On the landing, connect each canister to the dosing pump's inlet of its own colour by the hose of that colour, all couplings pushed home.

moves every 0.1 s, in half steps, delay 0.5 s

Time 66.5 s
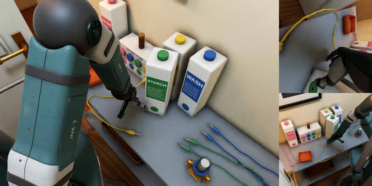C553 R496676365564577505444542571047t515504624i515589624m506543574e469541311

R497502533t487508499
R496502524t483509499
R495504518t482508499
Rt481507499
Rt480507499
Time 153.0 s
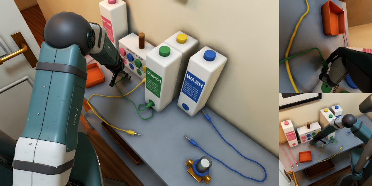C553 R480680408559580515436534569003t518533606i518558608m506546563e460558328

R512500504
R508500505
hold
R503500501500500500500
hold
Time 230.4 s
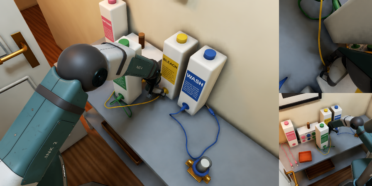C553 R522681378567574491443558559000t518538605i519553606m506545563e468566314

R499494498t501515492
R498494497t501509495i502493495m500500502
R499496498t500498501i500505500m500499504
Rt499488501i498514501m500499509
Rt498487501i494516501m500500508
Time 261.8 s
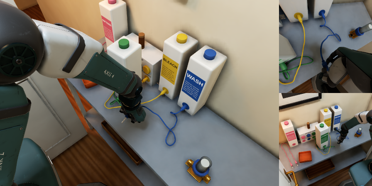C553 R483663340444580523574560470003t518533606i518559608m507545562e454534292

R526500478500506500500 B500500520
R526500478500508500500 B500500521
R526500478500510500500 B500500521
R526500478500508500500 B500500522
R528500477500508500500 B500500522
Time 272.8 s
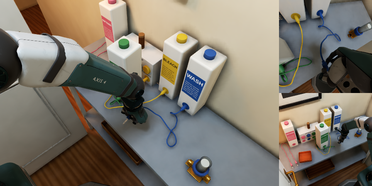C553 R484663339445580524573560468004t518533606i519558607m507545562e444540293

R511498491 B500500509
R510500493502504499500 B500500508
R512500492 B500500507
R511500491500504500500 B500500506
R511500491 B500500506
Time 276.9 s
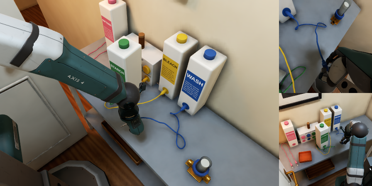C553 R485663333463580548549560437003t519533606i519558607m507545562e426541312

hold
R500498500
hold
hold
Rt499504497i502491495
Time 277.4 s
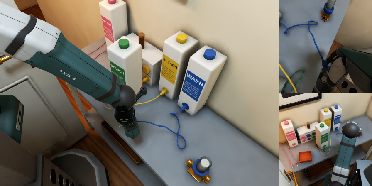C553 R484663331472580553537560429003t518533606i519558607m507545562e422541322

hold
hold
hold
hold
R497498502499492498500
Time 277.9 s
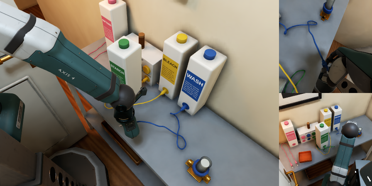C553 R484663332473580554535560428003t519533606i519558607m507545562e421541323

R493496507501484497500
R489494512500476496500
R485494517500466496500
R480492520498456494500
R476490522498450494500
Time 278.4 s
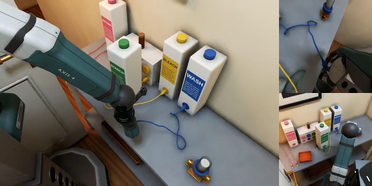C553 R484663331473580554535560428003t518533606i520558607m507545562e422541323

R474488526497444492500
R475490528497442492500
R473490529497440492500
R472490530496440491500
R472490530496440491500
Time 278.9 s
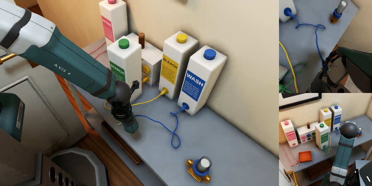C553 R480662334463581545555558440003t518533606i520558607m507545562e419539324

R471492528495440492500
R472492530495440492500
R471492533495440492500
R470492531493440493500
R470494531493440493500
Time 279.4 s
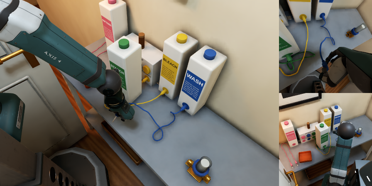C553 R473659341452586520582552476003t518533606i520558607m507545562e413535328

R471494533493440493500
R470494534492442491500
R470496534493440490500
R470498534492440491500
R473498536492440491500
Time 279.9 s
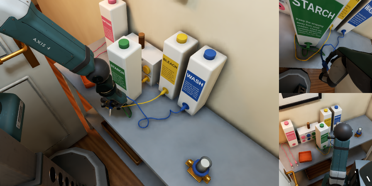C553 R465657347457589489587545521003t518533606i520558607m507545562e407531332

R474498538492442491500
R474498538492442491500
R476498540490440492500
R478500540490440492500
R478502540492442491500
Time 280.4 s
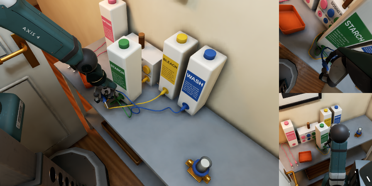C553 R459656354478590463567541561003t518533606i520558607m507545562e401528335

R478500540491442489500t501508496i500490495
R478500540491440489500
R481500541491440489500
R481502541491442489500
R483502540491442489500
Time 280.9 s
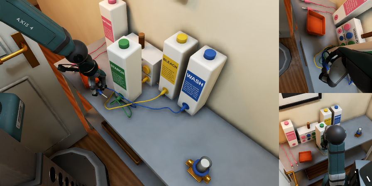C553 R454656363509587452530544585003t518533606i520558607m507545562e396526339

R483502540491442489500t500509496i502489495
R484502539491446489500t500508496i502490495
R487502535492452491500t500509496i502489495
R489502531492456491500t501508496
R490502525495462492500t501509495i502489494
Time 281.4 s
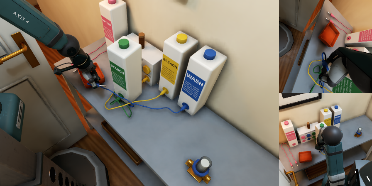C553 R450656373543580459487551585003t518533606i518559608m507545562e393526343

R491502523496470493500t501508496
R493500519497476495500
R495500515498482497500
R497500509498486497500
R499500506
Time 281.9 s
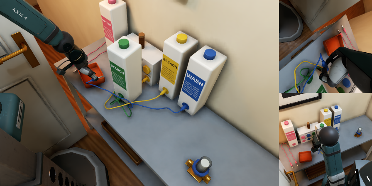C553 R448656383566572478456561566003t518533606i518558608m507545562e391526346

hold
R498500501
hold
hold
hold
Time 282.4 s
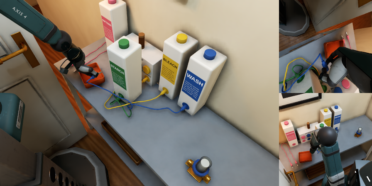C553 R447656388573568490447565554003t518533606i518558608m507545562e390527348

R504502507
R510504512
R515506519499500503500
R519508526
R524512534499500503500
R530514540499500503500
R534516549499500503500
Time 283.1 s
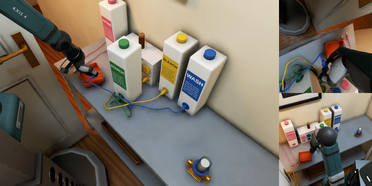C553 R447656389573567491446566553003t518533606i518558608m507545562e391527349

R536520555499500503500
R536524560498500504500t501509496
R533528559498498504500t502511494i503487492
R525530558498494501500t502513493i503485491
R515532552498492501500t502515492i504484490
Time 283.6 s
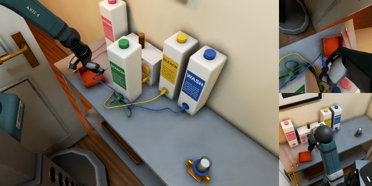C553 R453659396572569490445565553003t518533606i518558608m507545562e396531354

R507536543498490501500t502517491i504482489
R500538533497490499500t502518489i504481487
R500538526500492500500
R500534519500496500500
R501530513
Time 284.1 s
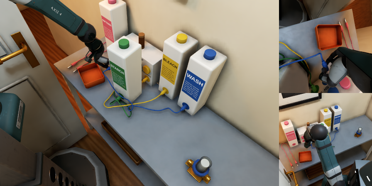C553 R462666411570571489443564551003t518533606i518558608m507545562e404541365

R501526509500498500500
R502518506t502516491i504482488
R502512503t502517491
R501506502t502516491
Rt501512494i503486491
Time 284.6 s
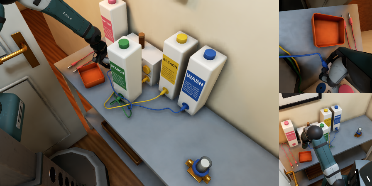C553 R463675419570571493439565545002t518534606i519558608m507545562e408550372

Rt501508496i502489494m500501499
Rt501507496i502490494
hold
Rm500500501
hold
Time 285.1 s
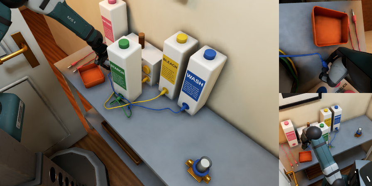C553 R464680421570571493439565545002t518534606i518558608m507545562e410553374

hold
R509500496500502500500
R519500493
R526500488500504500500
R529500486498504501500
R529500486498504501500
R527500487500504500500
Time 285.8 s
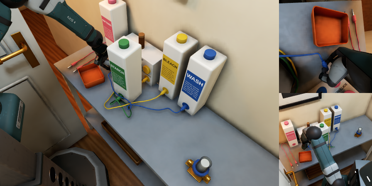C553 R464680421570571493439565545003t518533606i518558608m507546562e410553374

R523500492500504500500
R520500494
R518500498
R516500502
R510500505500500500500
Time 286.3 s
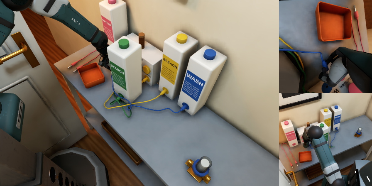C553 R470680418570571490440566546003t519533606i518558608m507546562e413555373

R506500506
hold
hold
hold
hold
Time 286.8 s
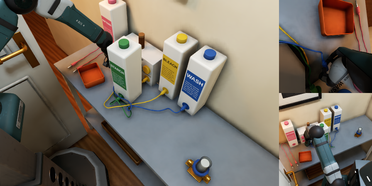C553 R476680416570571489441566547003t519533606i518558608m507546562e415557372

hold
R500498500501496497500
R501498502500490496500
R505498504498490497500
R508500509499494498500
R509500511
R509500511
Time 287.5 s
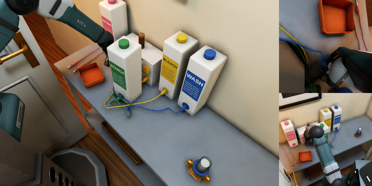C553 R476680417570571489441566547003t519533606i518558608m507546562e416557372

R507500507
R506500506t499507497
R506500506
R506500506t500508496i503488493
Rt500511495i503487492
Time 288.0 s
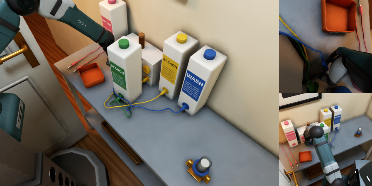C553 R478680419572569493440567543003t519533606i518558608m507546562e416558373

Rt500513493i502485490
Rt500515492i500484489
Rt501517491i504482488
hold
R502500503t502521487i505479484
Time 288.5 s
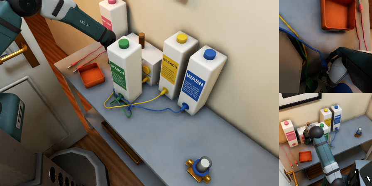C553 R480680420572569493440567543004t519533606i522558608m507546562e416559373

R506498506t502523486i505478483
R510498508
R510500508t502520488i505479485
R508500509t502522486i505477483
R511498510
R513498513
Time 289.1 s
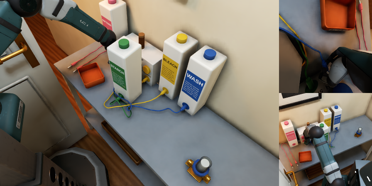C553 R480680420572569493440567543003t519533606i518558608m507546562e417560373

R514498515
hold
hold
hold
hold
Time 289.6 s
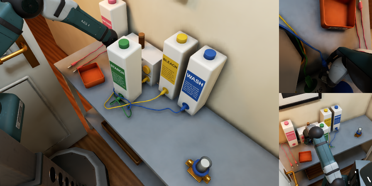C553 R481680421572569492439567543003t520534606i519558608m507546562e417561374

R505498504t500520489i505479484
R501498502t500515492i504483489
Rt500505498i501494497
Rt500499500i500501500
Rt500496501i500503500
Rt500495501i500504500
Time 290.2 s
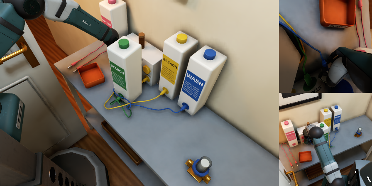C553 R482680422572569492440567543003t520534606i519558608m507546562e418562374

Rt498493500i499507499m500499505
Rt498496499m500499506
Rt498499499m500500506
R498500497500502500500i500501500m500500506
R489500490504508500500m500499505
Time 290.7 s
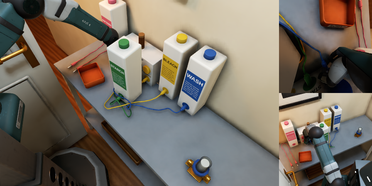C553 R482680423572569493440567543007t520531607i518560608m507546562e417561374

R481500481507516500500t500504500i501496500m500499505
R475500476509518499500t500504499i501496499m500499502
R476500477509518499500t500503500i500497500m500500501
R484500486t500505498i500495498m500500499
R492500495501504502500t500501501i500500501m500500501
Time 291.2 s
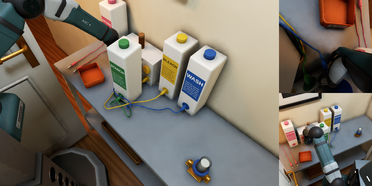C553 R482680422572569492440567544013t518527606i517567608m507545571e417561374

Rt500504499i501495498m500500499
Rt500501501i500497501m500500501
Rt500503501i500496501
Ri500497501
Rt500503500i500496500
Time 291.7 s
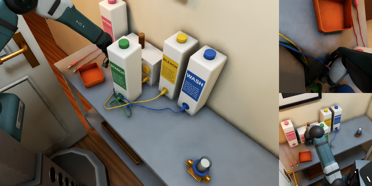C553 R477680417571569488447564555007t518531606i518562607m507544574e415557372

Rt500498500i501495500
Ri501495500
Ri501495500
Rt500500499i500499500
Rt501507497i501495496m500500498
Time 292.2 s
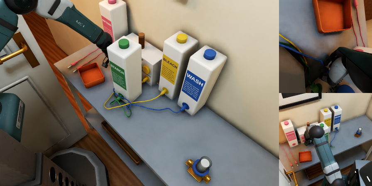C553 R477680417570570487447564555000t518535607i518557608m507544574e415557372

Rt501510496i501493495m500500497
Rm500500497
R504498502m500500497
R507498507t501508496i502492495m500500497
R511498510t501509496i502491495m500500497
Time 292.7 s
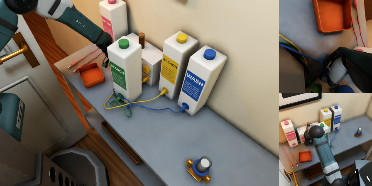C553 R477680417570570487447564555000t518534606i519552608m507544574e415557372

R513498513502500499500t501510495i502490494m500500497
R517498515t501512494i503488493m500500497
R518498517t501514493i503487492m500500497
R518496517t501515492i503486490m500500497
R519496519t501517491i503485489m500500497
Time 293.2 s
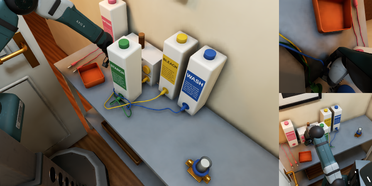C553 R477680417570570487447564555000t518536605i519552607m507544569e415557372

R522496519m500501498
R523496521i503485490m500501498
hold
hold
hold
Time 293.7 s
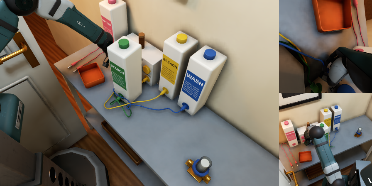C553 R477680418570570487447564555000t519537605i519552607m507544565e416558372

R522494519
hold
R515492512
R513490513
hold
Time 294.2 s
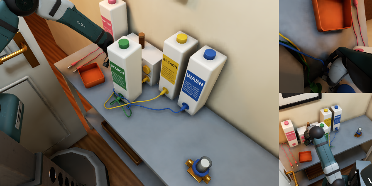C553 R478680418570570487447564555000t519537604i520552607m507545563e416558373

hold
R517494515
R519496519t501514492i503485490
R520496520
R520496520
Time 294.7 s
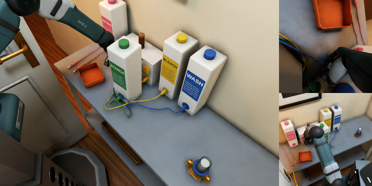C553 R479680419570570487447564555000t519537605i519552607m507545563e416558373

R519494519
R518494517
R506492506t501516492i503485490m500500501
R497490495
R496490493t501510495i502492493m500499503
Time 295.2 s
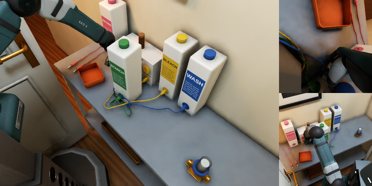C553 R479680420570570487447564555000t519537605i520552607m507545563e416559373

Rt499498499i499505498m499500506
Rt499489501i498515499m499499509
Rt499486502i498516500
R496498500t499487503i498513500m500500505
Rt500495500i500505500
